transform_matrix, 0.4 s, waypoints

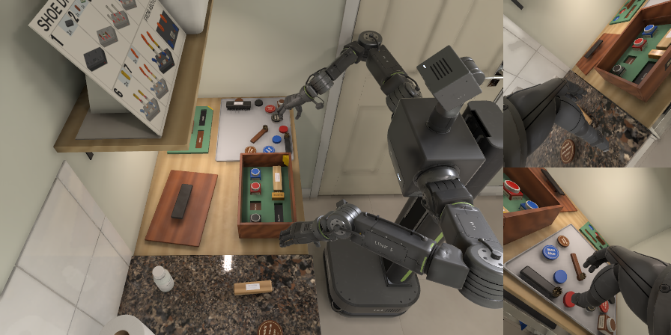R 463 -300 134, 8 -7 -99, 100 3 8, 50, tips 13 8 104, 20 71 105, 5 70 105, -9 34 55, -18 33 50. L 468 284 191, 0 0 -100, -97 25 0, 81, tips 13 10 103, 18 -89 104, 3 -90 105, -11 -90 102, -24 -88 86. Base. Camera 576 732 1088, 3 -63 -78, -100 -1 -3
right matrix: -0.024 0.996 0.083 0.463 0.997 0.030 -0.072 -0.300 -0.074 0.081 -0.994 0.134; gripper: 0.050; thumb: 0.013 0.008 0.104; index: 0.020 0.071 0.105; middle: 0.005 0.070 0.105; ring: -0.009 0.034 0.055; little: -0.018 0.033 0.050
left matrix: -0.250 -0.968 -0.004 0.468 -0.968 0.250 -0.001 0.284 0.002 0.003 -1.000 0.191; gripper: 0.081; thumb: 0.013 0.010 0.103; index: 0.018 -0.089 0.104; middle: 0.003 -0.090 0.105; ring: -0.011 -0.090 0.102; little: -0.024 -0.088 0.086
base: 0.000 0.000 0.000

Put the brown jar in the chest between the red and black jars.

right matrix: -0.034 0.990 0.134 0.481 0.986 0.056 -0.159 -0.486 -0.165 0.126 -0.978 0.131; middle: 0.005 0.071 0.105
left matrix: -0.249 -0.968 -0.004 0.468 -0.968 0.249 0.000 0.284 0.001 0.004 -1.000 0.191
